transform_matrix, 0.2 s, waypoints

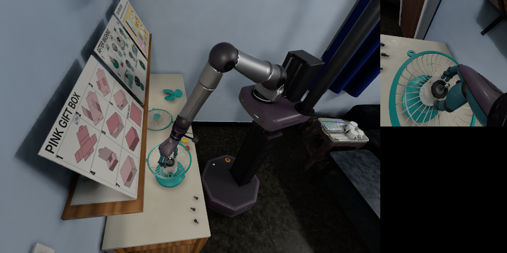R 581 41 140, 0 2 -100, 90 44 0, 61, tips 15 9 124, 24 85 126, 6 85 126, -10 41 64, -22 40 57. Base. Camera 730 540 957, -30 -62 -73, -93 37 8
matrix: -0.437 0.899 -0.003 0.581 0.899 0.437 0.018 0.041 0.017 0.005 -1.000 0.140; gripper: 0.061; thumb: 0.015 0.009 0.124; index: 0.024 0.085 0.126; middle: 0.006 0.085 0.126; ring: -0.010 0.041 0.064; little: -0.022 0.040 0.057
base: 0.000 0.000 0.000

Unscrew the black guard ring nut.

matrix: 0.006 1.000 0.001 0.581 1.000 -0.006 0.006 0.041 0.007 0.001 -1.000 0.140; thumb: 0.015 0.008 0.124; index: 0.024 0.084 0.126; middle: 0.006 0.084 0.126; ring: -0.010 0.040 0.065; little: -0.022 0.040 0.058
